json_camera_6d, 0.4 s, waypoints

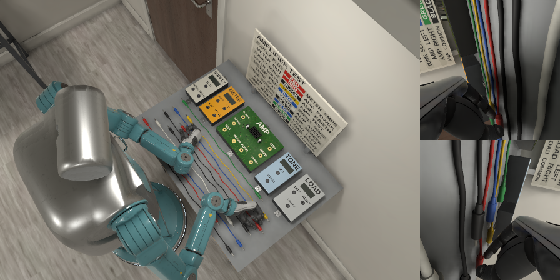R 185 329 1299, 50 83 24, 81 -55 21, 5, tips 15 32 124, 15 61 125, 6 44 75. L -109 -47 1447, -50 -45 74, -81 55 -21, 5, tips 15 -32 124, 15 -61 125, 6 -44 75. Base. Camera 1348, 0 -36 -93
{"right": {"position": [0.185, 0.329, 1.299], "rotation": [-0.312, -0.092, 0.946, 0.809, -0.548, 0.213], "gripper": 0.005, "thumb": [0.015, 0.032, 0.124], "index": [0.015, 0.061, 0.125], "middle": [0.006, 0.044, 0.075]}, "left": {"position": [-0.109, -0.047, 1.447], "rotation": [0.308, 0.707, 0.637, -0.811, 0.545, -0.213], "gripper": 0.005, "thumb": [0.015, -0.032, 0.124], "index": [0.015, -0.061, 0.125], "middle": [0.006, -0.044, 0.075]}, "base": [0.000, 0.000, 0.000]}

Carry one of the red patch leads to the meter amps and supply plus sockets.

{"right": {"position": [0.185, 0.332, 1.307], "rotation": [-0.317, -0.096, 0.944, 0.805, -0.553, 0.214], "gripper": 0.005, "thumb": [0.015, 0.032, 0.125], "index": [0.015, 0.061, 0.126], "middle": [0.006, 0.044, 0.075]}, "left": {"position": [-0.109, -0.044, 1.454], "rotation": [0.316, 0.707, 0.632, -0.810, 0.548, -0.208], "gripper": 0.005, "thumb": [0.015, -0.032, 0.125], "index": [0.015, -0.061, 0.126], "middle": [0.006, -0.044, 0.075]}, "base": [0.000, 0.000, 0.000]}
